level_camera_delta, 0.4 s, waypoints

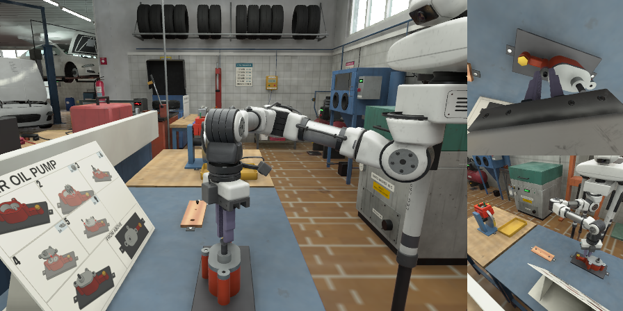R -16 297 563, 0 100 0, 52 -1 -86, 16. Base. Camera 383, 0 23 97, 100 0 0

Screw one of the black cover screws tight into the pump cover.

R500500499500397501500 B500500500
